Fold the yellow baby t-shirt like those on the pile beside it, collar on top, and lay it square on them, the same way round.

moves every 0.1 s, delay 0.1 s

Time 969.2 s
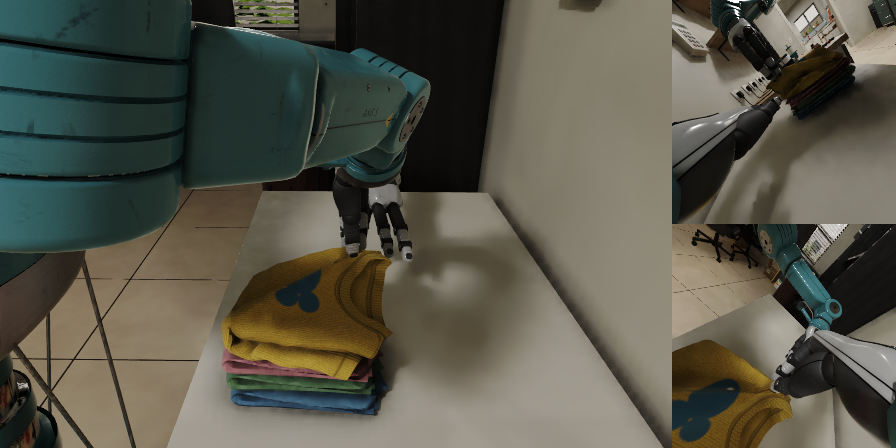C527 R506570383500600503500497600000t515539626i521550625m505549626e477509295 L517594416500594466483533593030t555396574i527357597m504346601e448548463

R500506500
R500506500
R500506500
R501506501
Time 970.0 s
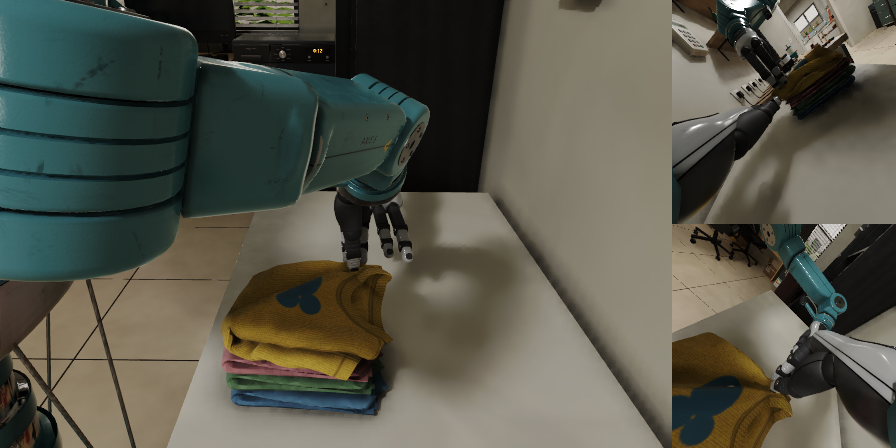C527 R507575383500600503501497600000t515539626i521550625m505549626e477512296 L518594416500594466483533593030t555396574i527357597m504346601e448548463

R500506499
R500506499
R500506499
R500505499
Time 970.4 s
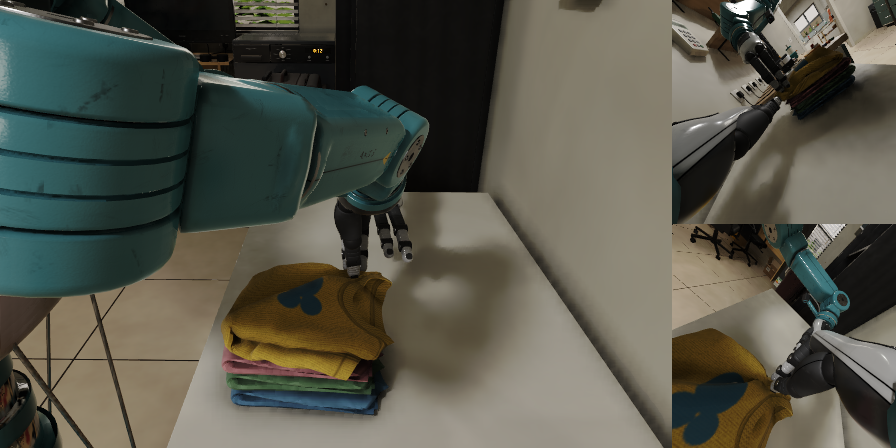C527 R507578383500600503501497600000t515539626i521550625m505549626e476514296 L517594416500594466483533593030t555396574i527357597m504346601e448548463

R501505499
R501505498
hold
hold
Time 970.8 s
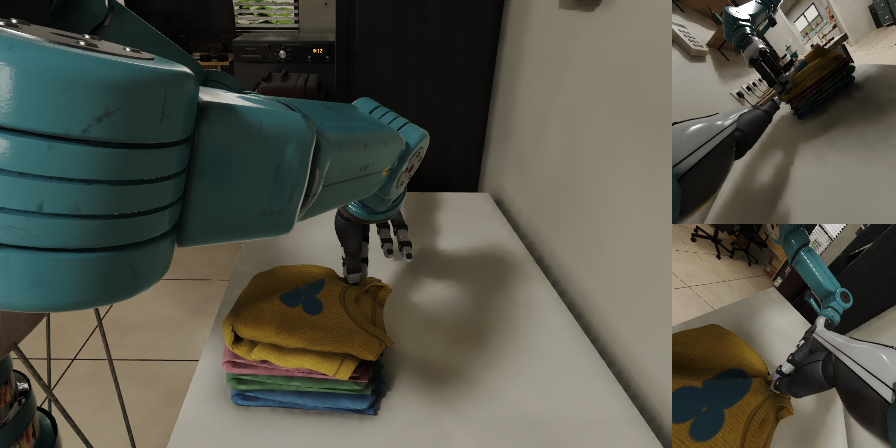C527 R507580382500600503500497600000t515539626i521550625m505549626e476515296 L518594416500594466483533593030t555396574i527357597m504346601e448548463

hold
Ri499490496m500495497
Rt501510496i499497498m500501498
R500499499t500497498i500509500m499511500
Rt500489499i500516501m500513500
R500499499t501488499i500517499m500513500
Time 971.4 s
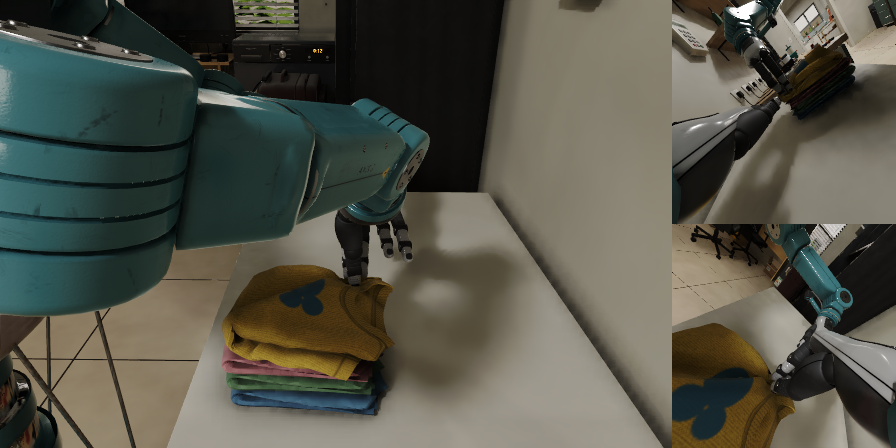C527 R507580382500600503501497600004t515537624i521555626m504557625e476515296 L517594416500594466483533593030t555396574i527357597m504346601e448548463

R500499499m500510500
R500498499t500496500i500505499
R500497499i500501500
R500496499
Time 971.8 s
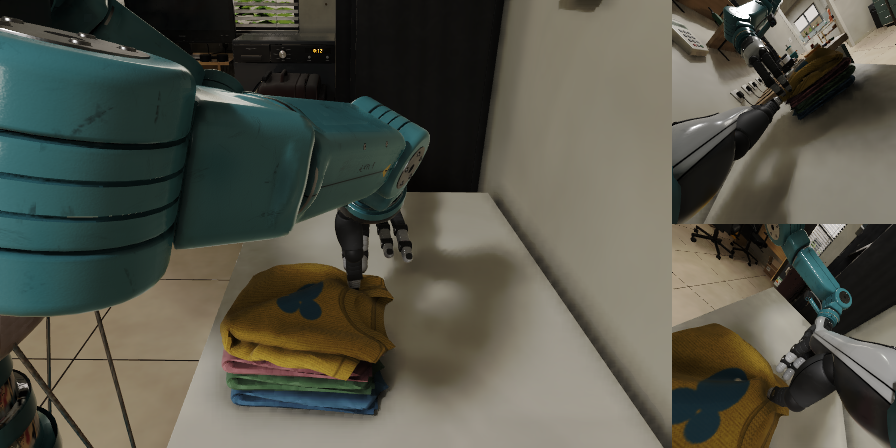C527 R507579381500600503501497600024t515527624i521567625m504566625e476514295 L518594416500594466483533593030t555396574i527357597m504346601e448548463

R500494500
R500491500
R500489500
R500488499
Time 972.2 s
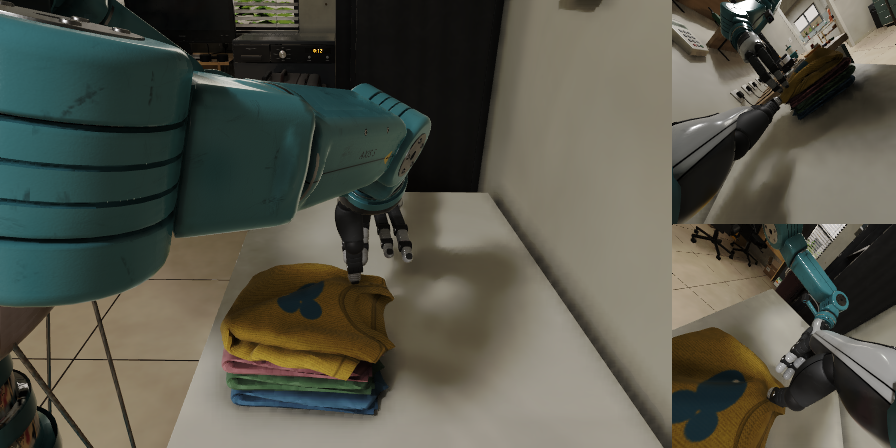C527 R507575381500600503501497600024t515527624i521567625m504567625e476513294 L518594416500594466483533593030t555396574i527357597m504346601e448548463

R500487498e502490497
R500486497e501489495
R500487497e501492496
R500492498e500496498
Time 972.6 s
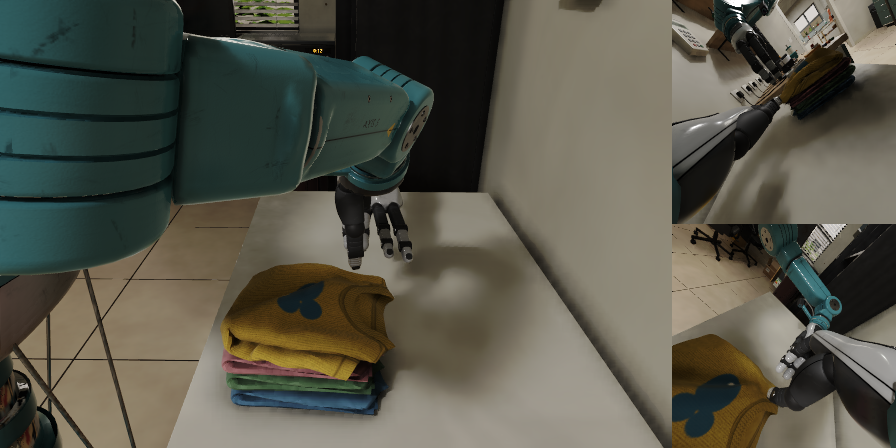C527 R507570380500600504501496600024t515527624i521567625m504567625e477509293 L518594416500594466483533593030t555396574i527357597m504346601e448548463

Re500499500
hold
R500500500
Rt500497500i500502500m500503500
R500497496500503501500 L499498501
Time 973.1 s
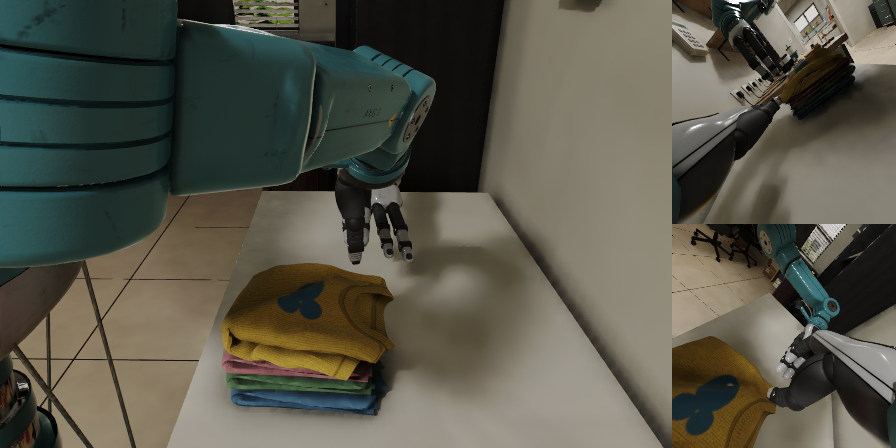C527 R507569380500600503501497600025t515527624i521567625m504567625e477508292 L518594416500594466483533593030t555396574i527357597m504346601e448548463

R499494493500506501500 L498496502499501499500
R498492490500508500500 L498494502
R498492489500509500500 L497494502499501500500
R498491488499510501500 L497493502498501500500
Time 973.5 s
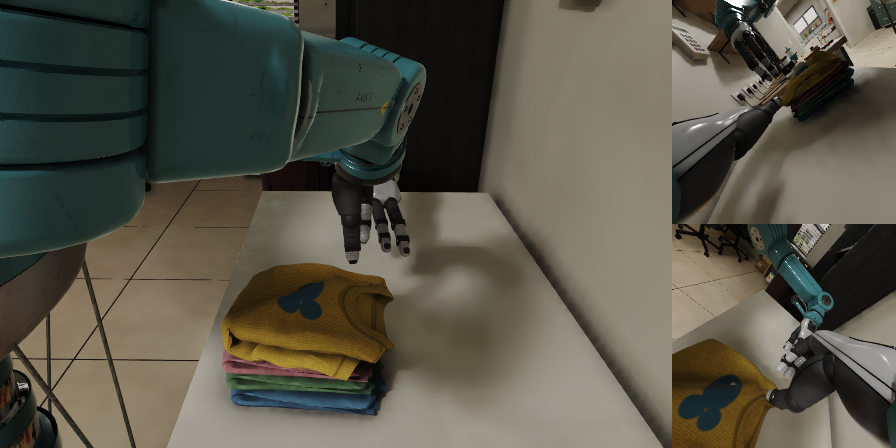C527 R506566376500600503512497599029t515525624i521569625m504570625e476504287 L517592417500594465484534593030t555396574i527357597m504346601e447548464

R498491487499511501500 L496493502e497498508
R498491486500512500500e496481485 L496493502499501499500
R497492485500513500500 L496493502498501499500
R497493483499514501500 L495493502
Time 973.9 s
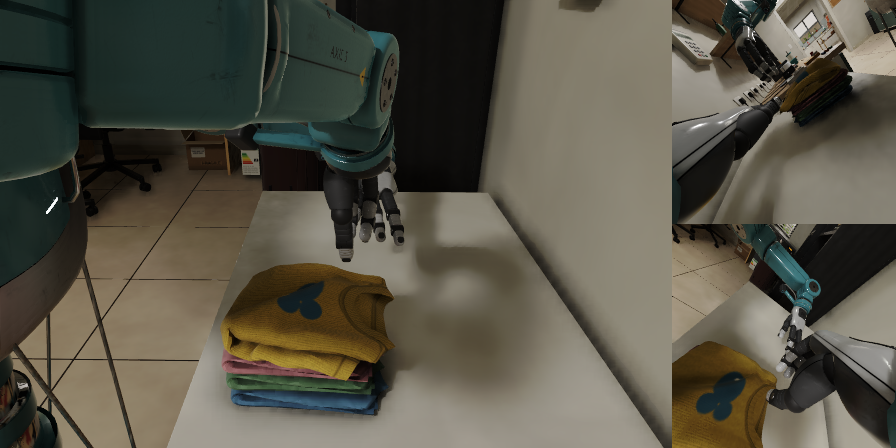C527 R505562370500600503529497596030t515525624i521569625m504570625e474497280 L515589418500593463486537592030t555396574i527357597m504346601e445547467

R497496482499515501500 L494494501498501500500
R497497482499516501500 L494494500498501500500
R496498481499517501500 L494495500498502499500
R496498480499517500500 L493495500498502499500
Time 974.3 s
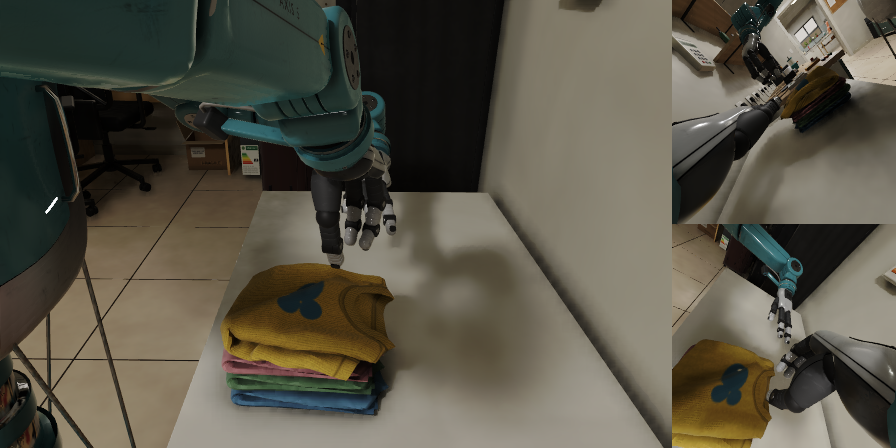C527 R504561362499600502551499586030t515525624i521569625m504570625e471493274 L512586418500592460487539591030t555396574i527357597m504346601e443547469

R496498480500517500500 L493495499497502499500
R496498480500517500500 L492495499
R496499480499518501500e493499488 L492495498498502499500
R496499480499518501500e493499488 L492495498498502499500
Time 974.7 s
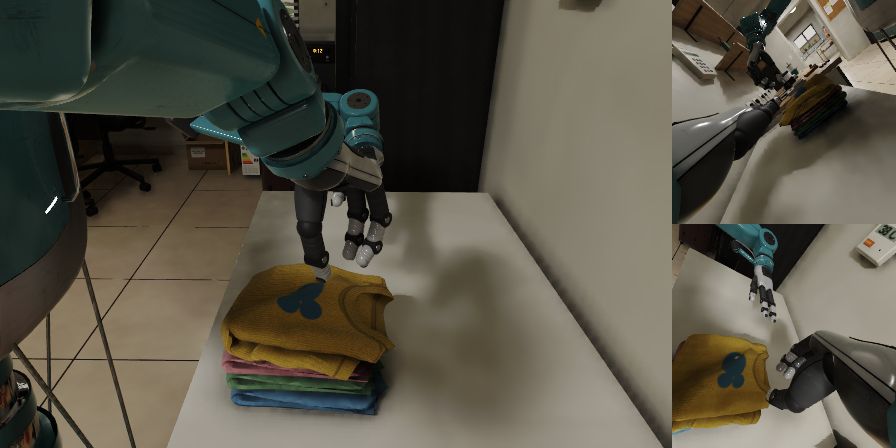C527 R502560353500600501571499570030t515525624i521569625m504570625e467493267 L509584417501590457490543590030t555396574i527357597m504346601e441548471

R496499480500517500500e492501487 L491496498497502500500
R496499480500516500500 L491497497498501500500
R496499481499516500500 L491497496498501499500
R496499482499516500500 L491497496498502499500
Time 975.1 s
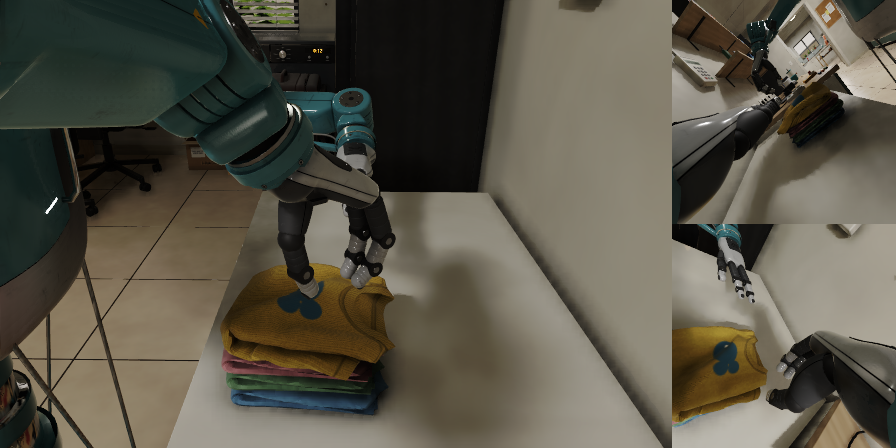C527 R500559345500600501587499550030t515525624i521569625m504570625e464494262 L505582416501589454493545589030t555396574i527357597m504346601e438549472

R496499482499515501500 L492497497498502499500
R496500482499514501500 L492498496498501500500
R496500483500513500500 L492499496498501500500
R496500485500512500500 L492499496
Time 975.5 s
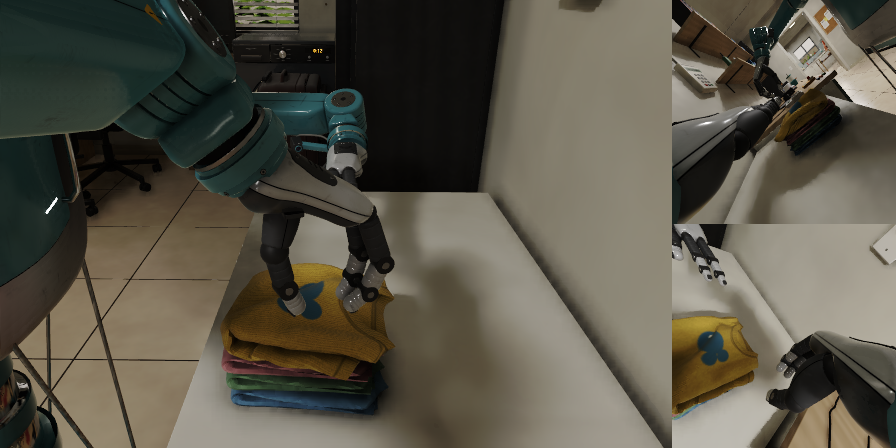C527 R498559337500600501595500530030t515525624i521569625m504570625e461495258 L502581414500588452495548588030t555396574i527357597m504346601e435549473

R497500486499511500500 L493499496499501499500
R497500487499510500500 L494499497498501499500
R497500489500508500500e497497497 L495500497498501500500
R498500494500505500500 L497500498
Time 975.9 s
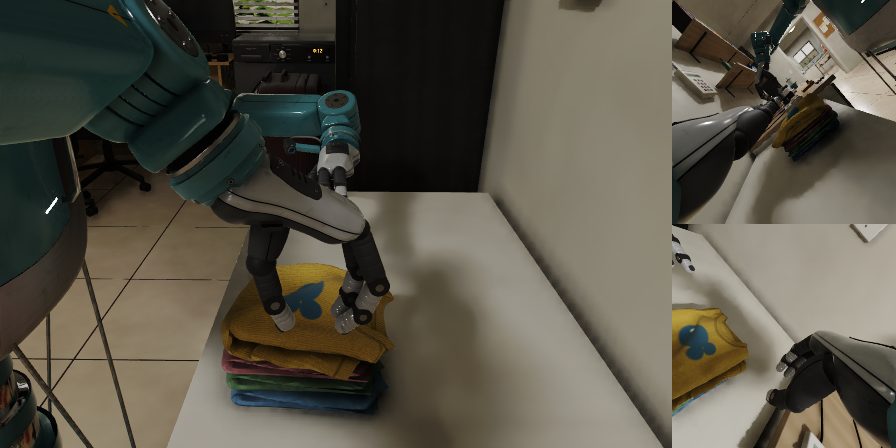C527 R497559331500600501599500516030t515525624i521569625m504570625e460495256 L499581413501587450496550587030t555396574i527357597m504346601e433550474

R500500498 L499500499
hold
R500500500
Rt500503500i500498500m500497500
R501504501500501500500t500505500i500496500m500495500
R502508503500502501500t500505500
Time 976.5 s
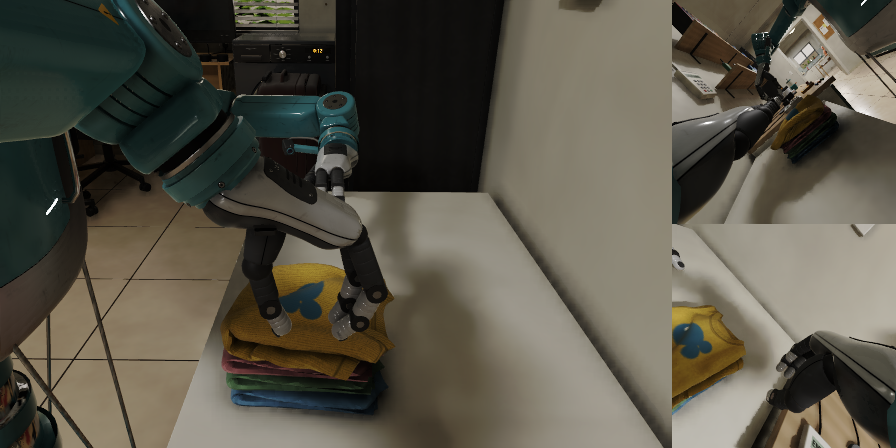C527 R497559331500600500599500514027t515526624i521568625m504568625e460495256 L498581413500587450497550586030t555396574i527357597m504346601e433551474

R503510504500503501500t500504500i500496500m500495500
R503511504500504500500t500501500i499500500m500499500
R502514504499505499500t501505499i500497500m500499500
R503515505499506500500t500499500i500501500
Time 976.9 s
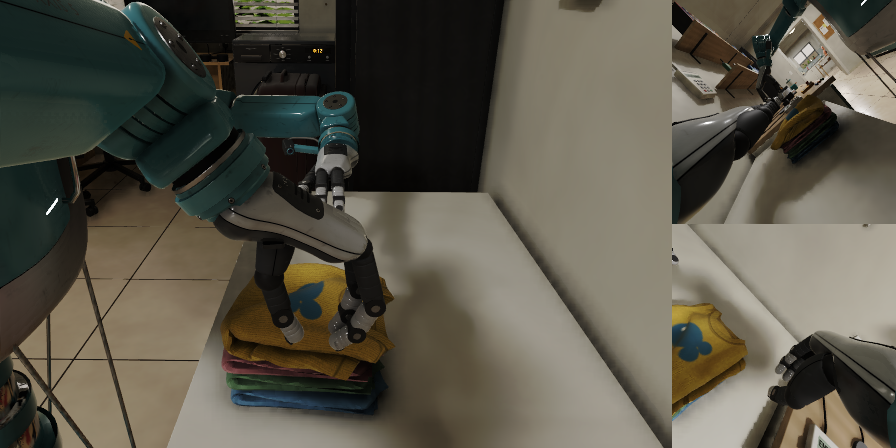C527 R498564332499600500600501508019t515530624i521564625m504564625e463498260 L499581413500587450497550587030t555396574i527357597m504346601e433551474

R503516505500506500500t500504499i500497499m500498499
R503516505500506500500t500499500i500499500m500499500
R502517504500506500500t500502500i500498500
R503517504500506500500t501506498i500496499m500498499
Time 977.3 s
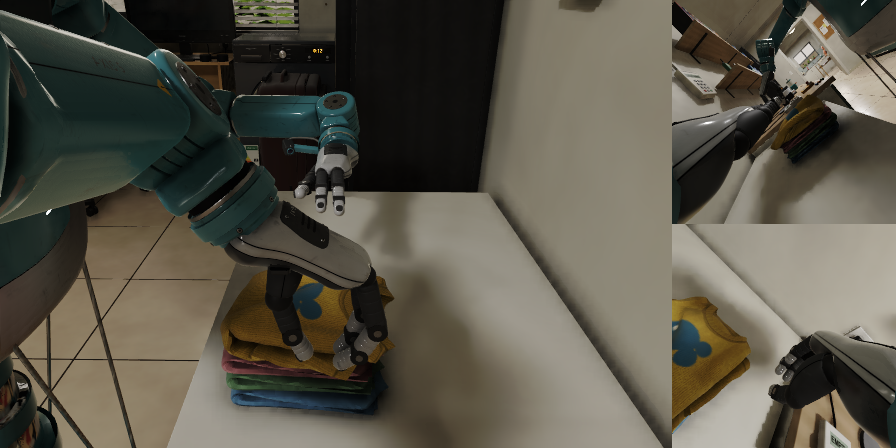C527 R499571334499600500600501500015t515532624i521563625m504563625e466503265 L499581413500587450497550587030t555396574i527357597m504346601e433551474

R503517503500505500500t501511497i500493498m500496499e505509511
R502517503500504500500t500498501i500501501m500500501e505507511
R502516503500503499500t499497501i500502501m500501501e504509509
R501516503500503500500t499492503i500504502
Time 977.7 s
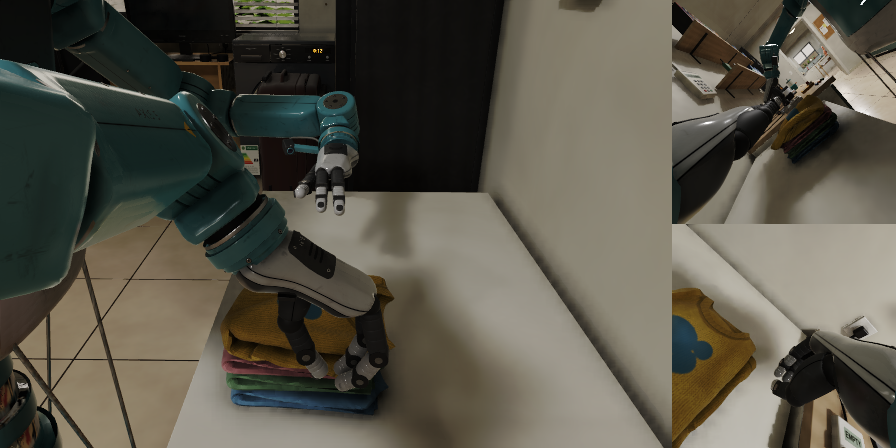C527 R500578336499600500600501492008t516537623i521559625m504561625e468507269 L498581413500587450497550587030t555396574i527357597m504346601e433550473

R501514502500503500500m500501500
R501513502500503500500t500498501i500501500
R501512501500503500500
R501510501500502500500
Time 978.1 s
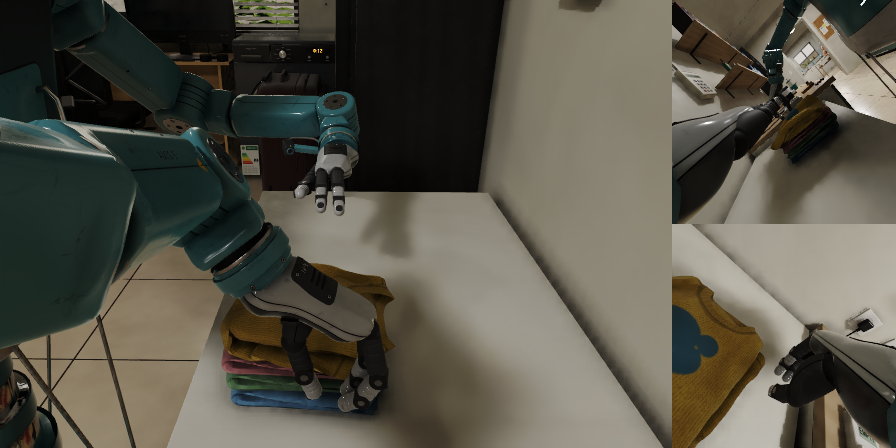C527 R501584337499600500599501488016t515531625i521562625m504562625e469511271 L498581413500587450497550586030t555396574i527357597m504346601e433550474

R501505501
hold
hold
hold
R500502501
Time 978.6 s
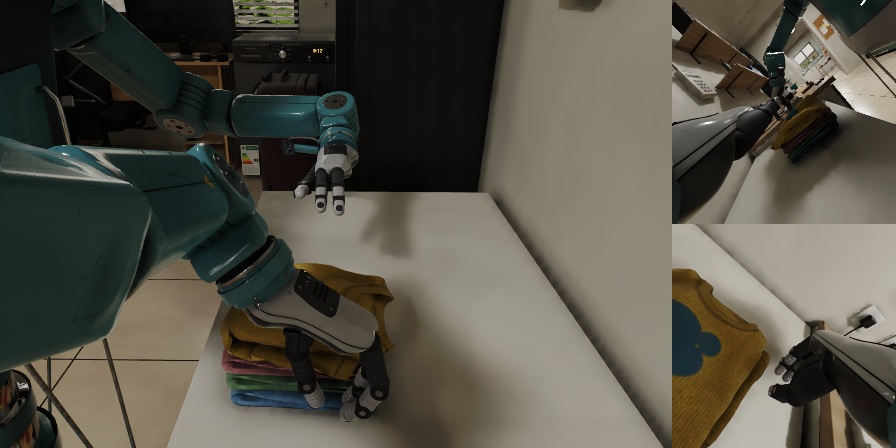C527 R501586337499600500599501487016t515532625i521562625m504562625e469512272 L499581413500587450496550586030t555396574i527357597m504346601e433550474

R500503503
R500503504500500499500
R500502504
R500502505
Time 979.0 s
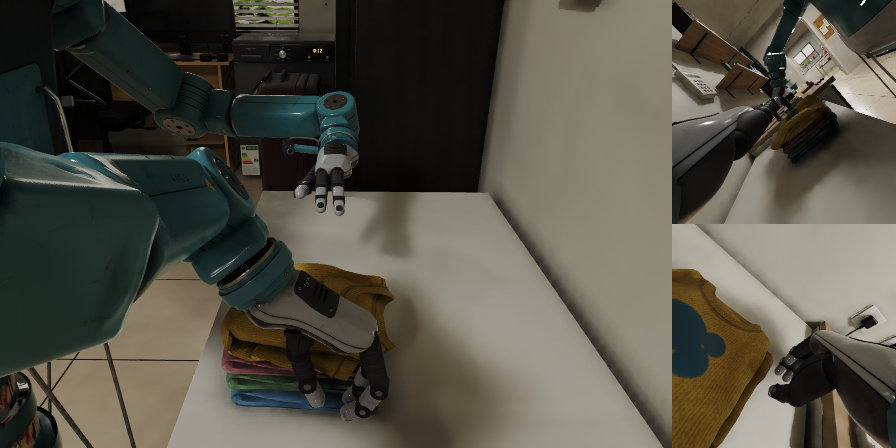C527 R501587338500600500599500487016t515532625i521562625m504562625e470513273 L499581413500587450496550586030t555396574i527357597m504346601e433550474

R500502506
R500501506500501500500
R500499505
R500499506
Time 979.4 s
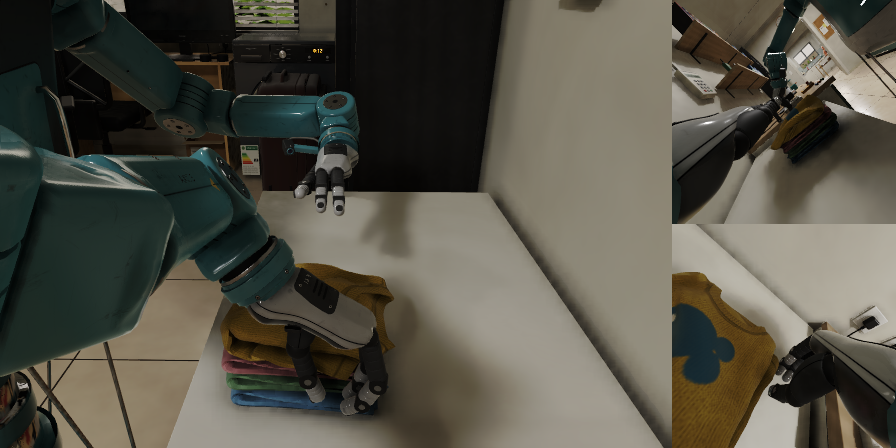C527 R501588341500600500599500486016t515532625i521562625m504562625e470514276 L499581413500587450496550586030t555396574i527357597m504346601e433550474

R500499506
R500498506
R500497505
R501496504
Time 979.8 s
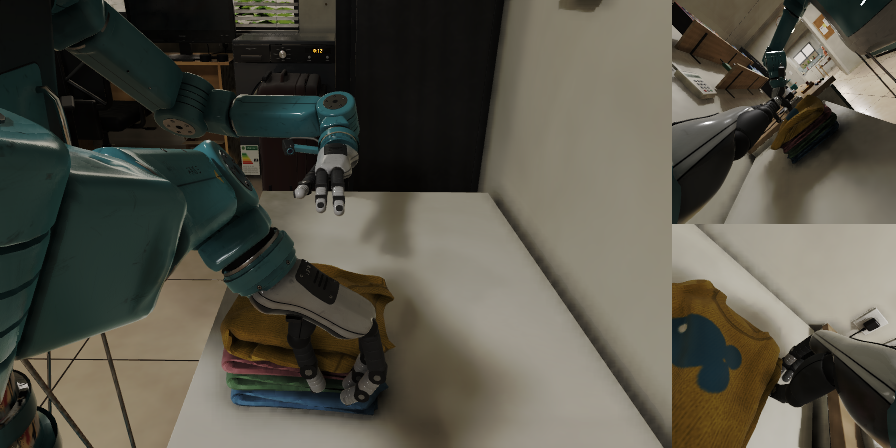C527 R501587343500600500599500486016t515532625i521562625m504562625e471514278 L499581413500587450497550586030t555396574i527357597m504346601e433550474

R501495503
R500495503e502495502
R500495503e502495503
R500496504e502496503
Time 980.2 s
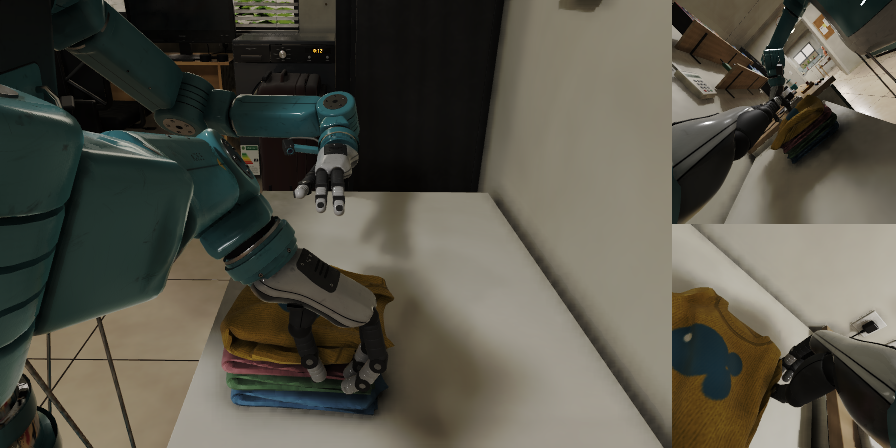C527 R502585345500600500599500486016t515532625i521562625m504562625e472513279 L499581413500587450496550586030t555396574i527357597m504346601e433550474

R500497504
R500497504
R500497505
hold
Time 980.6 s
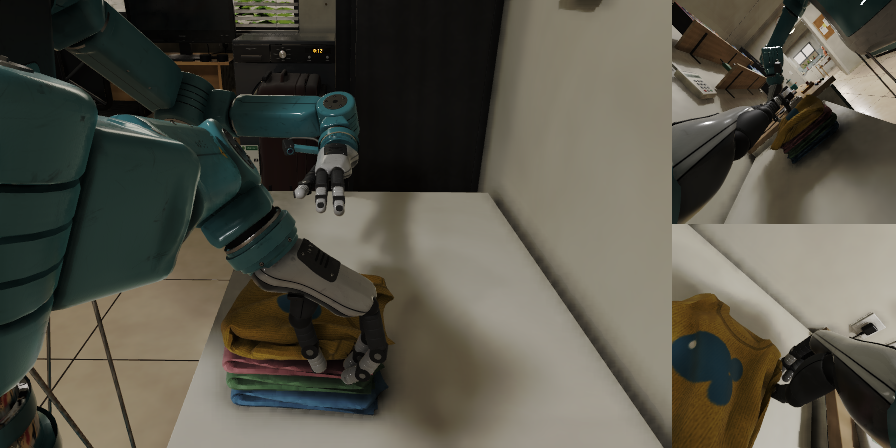C527 R502583347500600500599500486016t515532625i521562625m504562625e473512281 L499581413500587450496550586030t555396574i527357597m504346601e433550473

hold
R500500500
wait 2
R500500497t500495500i500505500m500505500 L499500500
R500500494t500489500i500511500m500510500 L498499499501500500500
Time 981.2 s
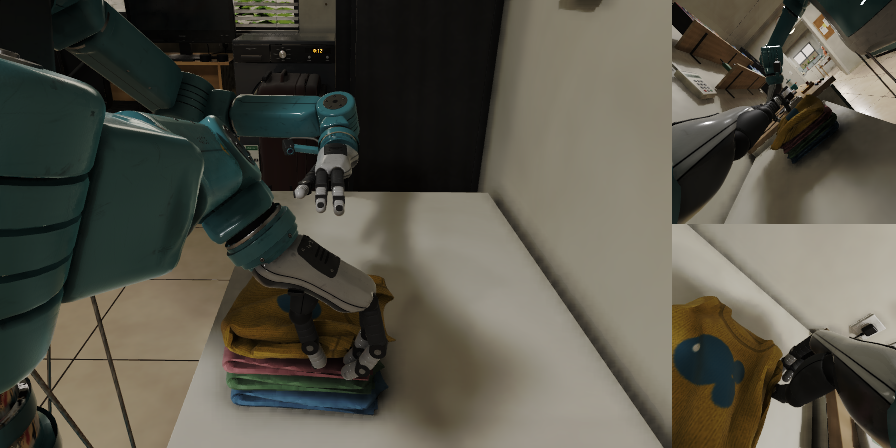C527 R502583347500600500599500486017t515531625i521563625m504563625e473512280 L498581413500587450497550586030t555396574i527357597m504346601e433550474

R500499492t500488500i500511500m500511500 L498499499
R500499491i500508500 L498499498
R501499490501500500500 L498499497
R501499491 L497499496501501500500
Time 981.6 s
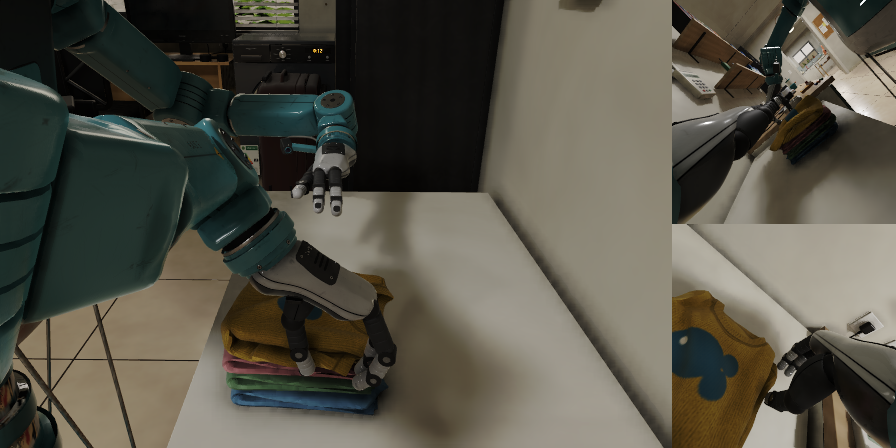C527 R502583343500600500599500486039t515520625i521574625m504574625e471512276 L498581412500587451496549587030t555396574i527357597m504346601e432550474

R500497491500499500500 L496500494
R499495491500498500500 L496499493501500500500
R499493491500497500500 L496500492
R499491491500497500500 L496500491501500500500
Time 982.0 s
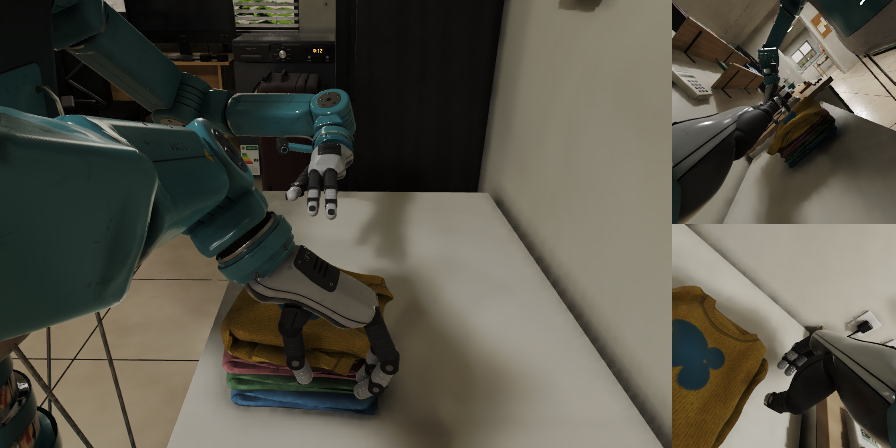C527 R501581339500600501599500488040t515519625i521574625m504574625e469510272 L496580409500588452497548588030t555396574i527357597m504346601e431551474

R498489491500498500500e496489490 L495500490501500500500
R498488492500498500500 L495500489501500500500
R497487493500497500500 L495500489501500500500
R497488493500497500500 L494499488501500500500
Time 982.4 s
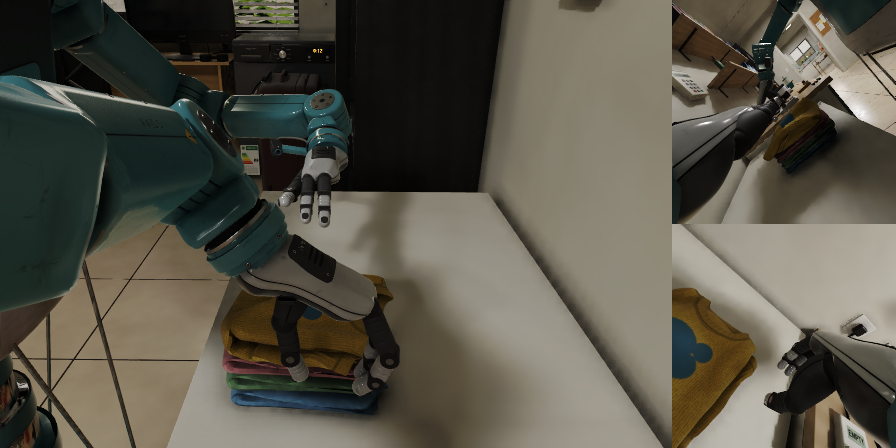C527 R500576335500600501600500492040t515519625i521574625m504574625e467506267 L494580405500589454497546589030t555396574i527357597m504346601e431551473

R498488494500496500500 L494499487501500500500
R498488494500495500500 L494500487501500500500
R498488494500496500500 L494501485502500500500
R497488494500496500500 L494502483
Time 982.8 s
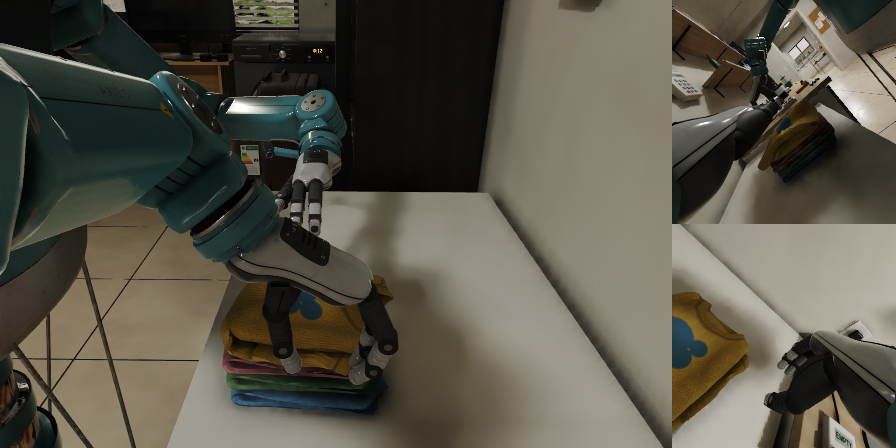C527 R499571333500600501600500498040t515519625i521574625m504574625e464503262 L491581399500590456497544590030t555396574i527357597m504346601e430552473

R498488495500495500500 L494502482502500500500
R498488495500495500500 L494502481
R497489496500496500500 L493502480501500500500
R497489497500496500500e495490494 L493503479501500500500
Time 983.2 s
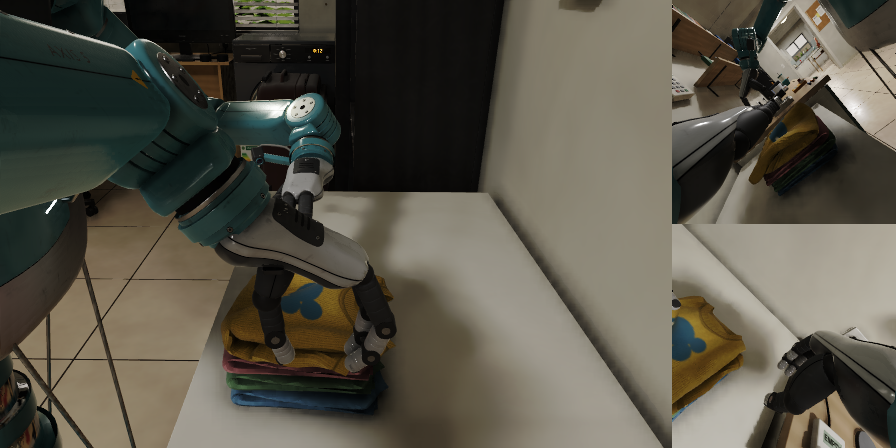C527 R498566331501600501600499505040t515519625i521574625m504574625e461499258 L488582391500591458497542591030t555396574i527357597m504346601e431554470

R498489497500496500500 L494504479501500500500
R498490497500497500500 L494504480502500500500
R498491497500497500500 L494503481
R498491497500497501500 L495502482
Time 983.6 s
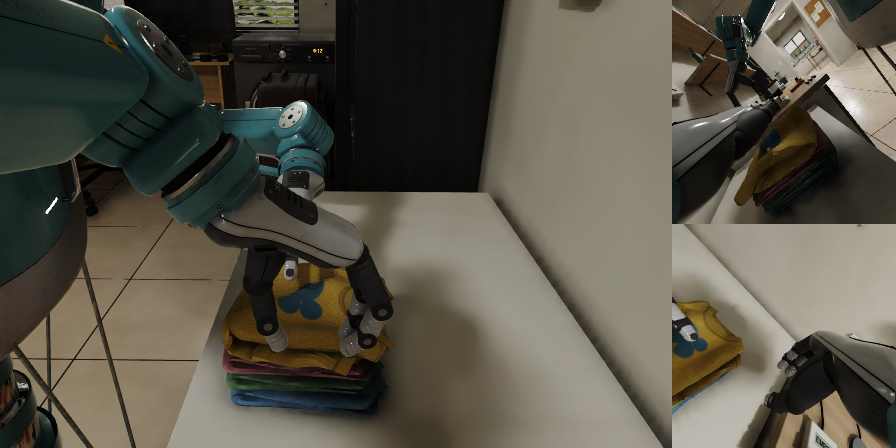C527 R497561329501600501599499511040t515519625i521574625m504574625e459496256 L485583382500592460497540592030t555396574i527357597m504346601e432557466

R498492498499497501500 L495503484501500500500
R499494499500498500500 L496502486
R499496500 L497501491
R500498500500499500500
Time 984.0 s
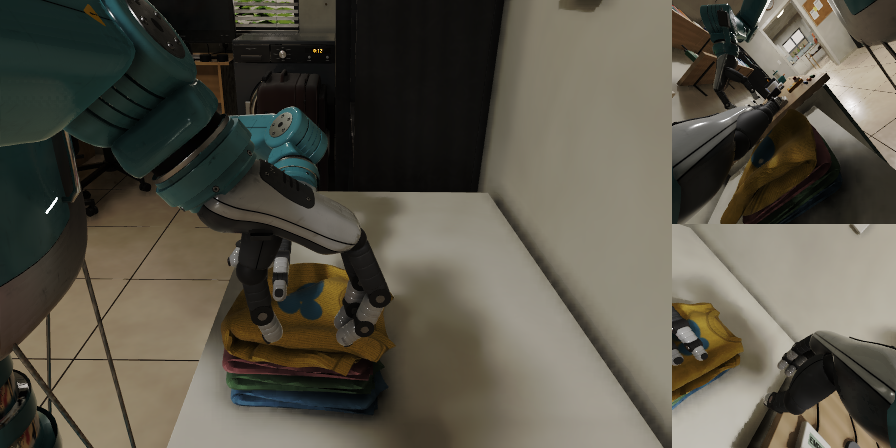C527 R497558329500600501599500514040t515519625i521574625m504574625e458495254 L484584376500592461497539592030t555396574i527357597m504346601e433558463

hold
hold
hold
L501503500
L501505501
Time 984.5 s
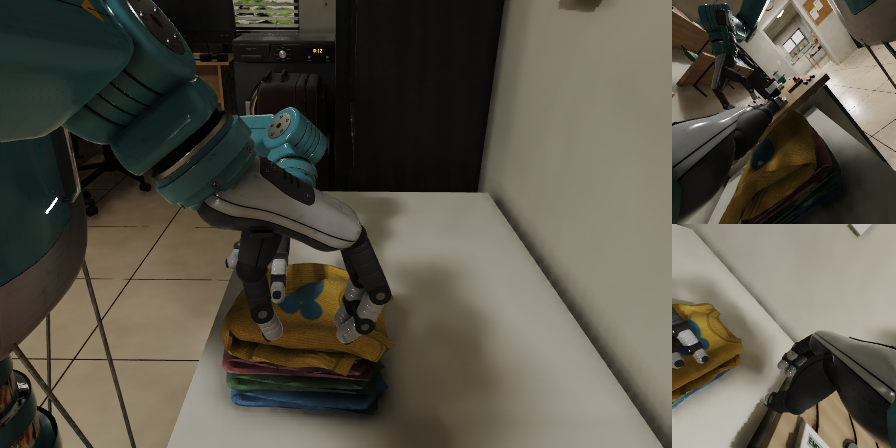C527 R497558329500600500599500514040t515519625i521574625m504574625e458494254 L484584376500592461497539592030t555396574i527357597m504346601e433558463

L500506500
L500505500
L500506500
L501506500
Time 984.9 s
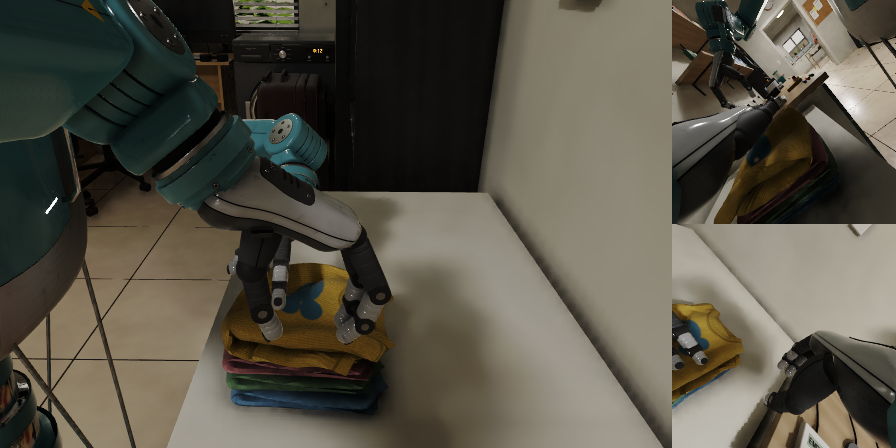C527 R497558329500600500599500514040t515519625i521574625m504574625e458494254 L484587376500592461497539592030t555396574i527357597m504346601e432559462

L501506500
L500505500
L500506500
L500506500
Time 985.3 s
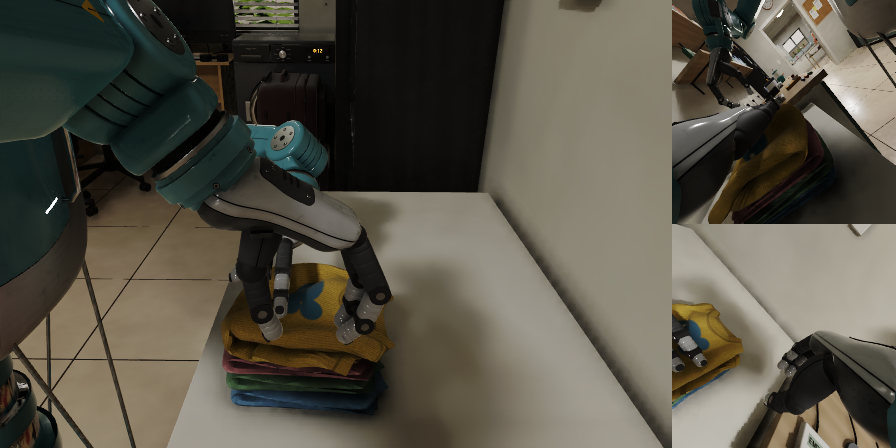C527 R497558329500600500599500514040t515519625i521574625m504574625e458494254 L484589376500592461497539592030t555396574i527357597m504346601e432559462

L500506500
L500505500
L500505500
L500506499
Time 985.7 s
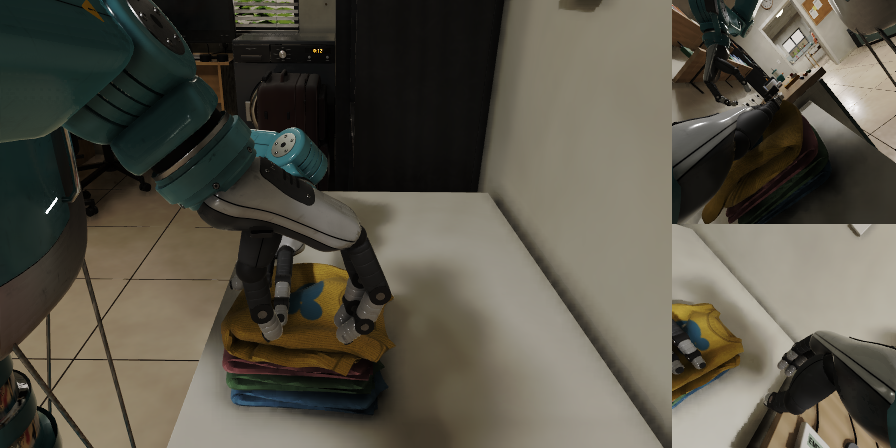C527 R497558329500600500599500514040t515519625i521574625m504574625e458494254 L484592376500592461497539592030t555396574i527357597m504346601e431560461

L500506499
L500506499
L499506499
L499506499
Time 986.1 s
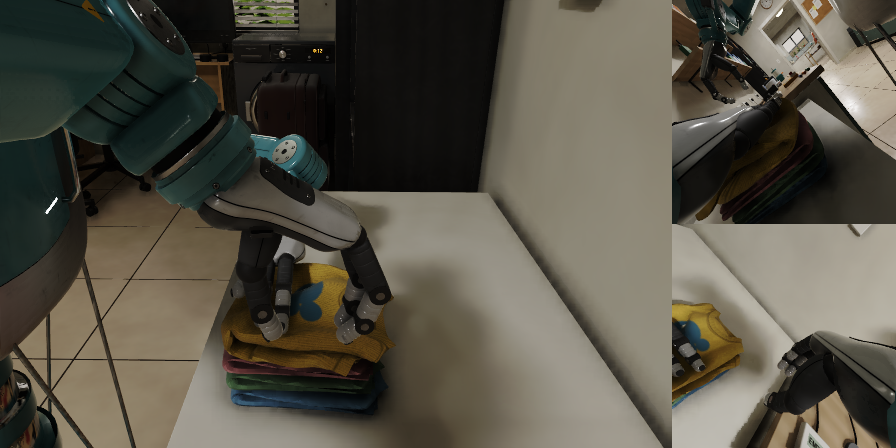C527 R497558329500600500599500514040t515519625i521574625m504574625e458494254 L484594376500592461497539592030t555396574i527357597m504346601e431561460

L500505499
L500505499
L500505499
L500505498
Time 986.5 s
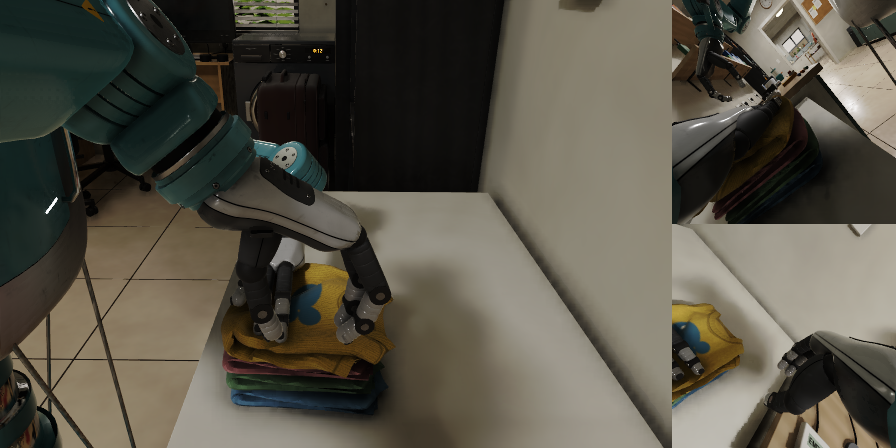C527 R497558329500600500599500514040t515519625i521574625m504574625e458494254 L484596375500592461497539592030t555396574i527356597m504346601e430561460

L500504499
Lm501501501
Li500501500
L500501500m501502502
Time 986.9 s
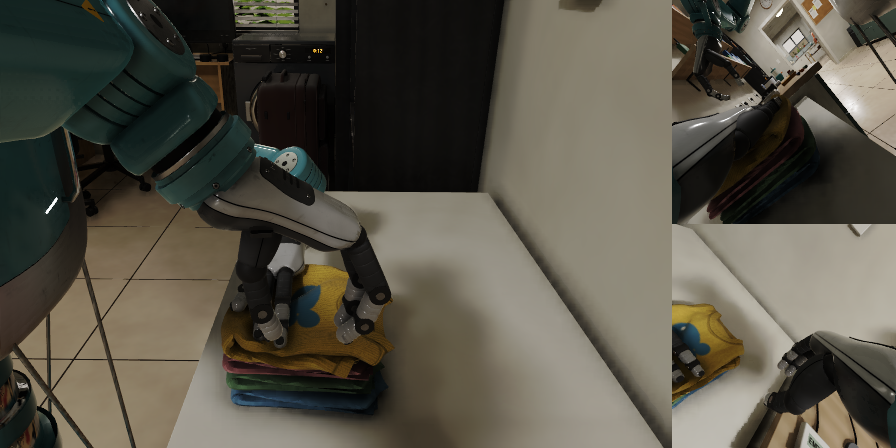C527 R497558329500600500599500514040t515519625i521574625m504574625e458494254 L484598375500592460497540592030t555396574i527356597m504346601e430561459

hold
hold
L500498500m500501502
L500494500
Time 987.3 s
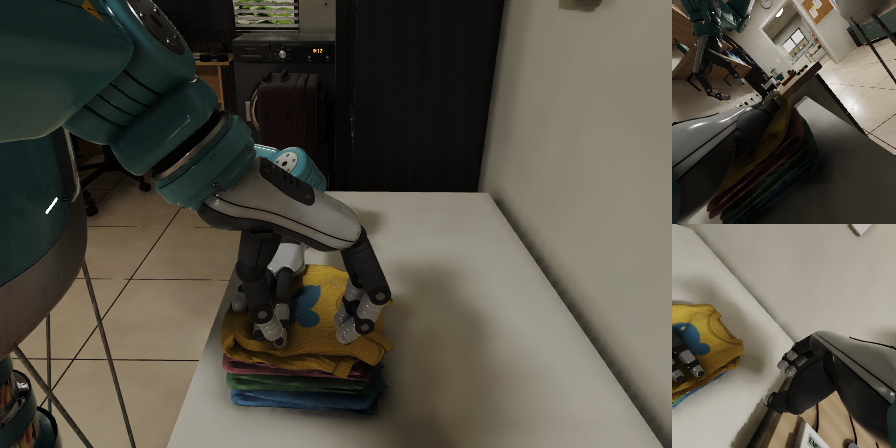C527 R497558329500600500599500514040t515519625i521574625m504574625e458494254 L484597375500592460497540592030t555396574i527357596m505346601e430561459

L500491500m500502503
L500489499501500500500
L500488499m500501500
L500488500m500499499
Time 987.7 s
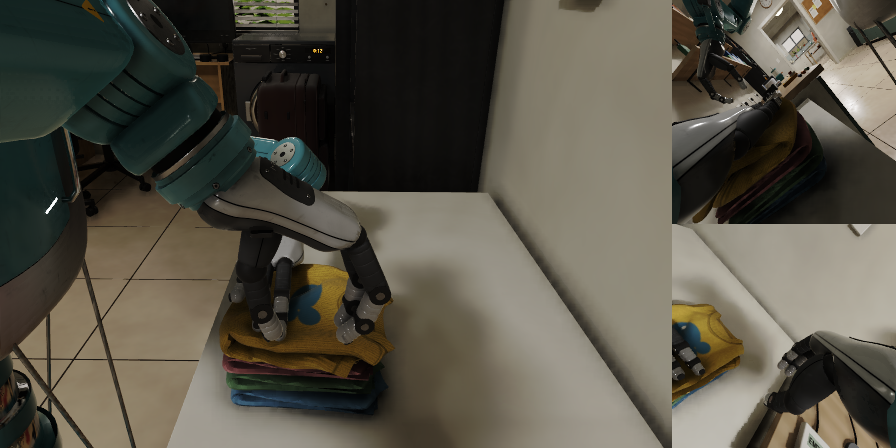C527 R497558329500600500599500514040t515519625i521574625m504574625e458494254 L484593375500592461497539592028t555396574i527357597m505348604e431560460

L503488501e506495505
L506488501m500499499
L509488502i500499500
L512489504
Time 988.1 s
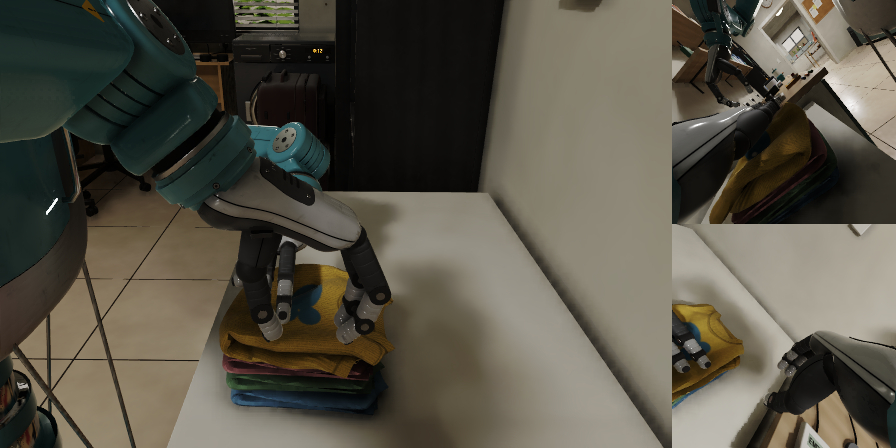C527 R497558329500600500599500514040t515519625i521574625m504574625e458495254 L486588375500592462497538592029t555396574i527357597m505347603e434558462

L513491504
L513494504
L513495504
L512496504
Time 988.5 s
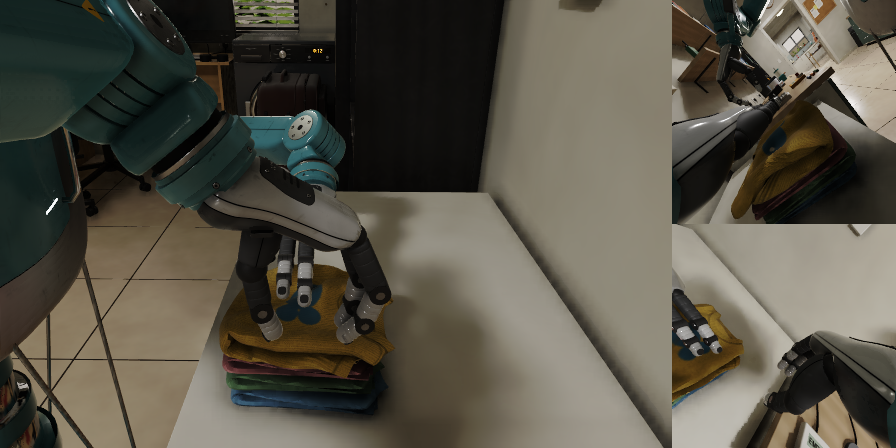C527 R497558329500600500599500514040t515519625i521574625m504574625e458495254 L492585377500592461497539592030t555396574i527356597m505347602e438557461

L512498504
L512499505
L511499504
L509499504
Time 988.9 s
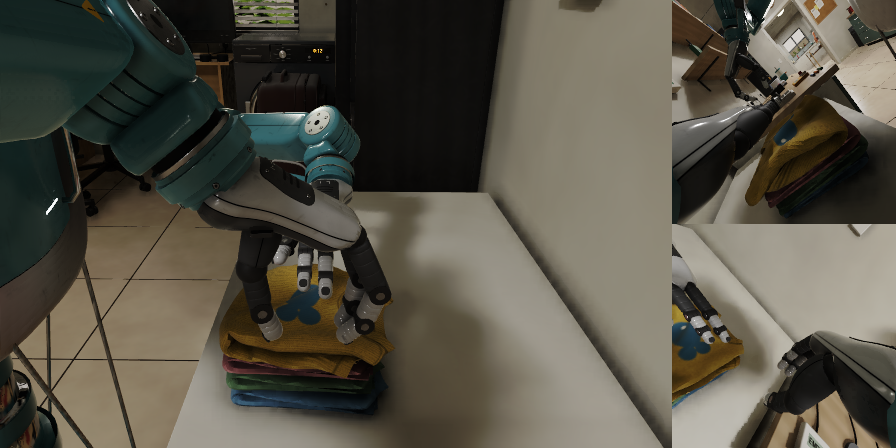C527 R497558329500600500599500514040t515519625i521574625m504574625e458495254 L497584379500592461497539592030t555396574i527356597m505347602e441555460

L506500503
hold
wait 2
L500501499
L500503498
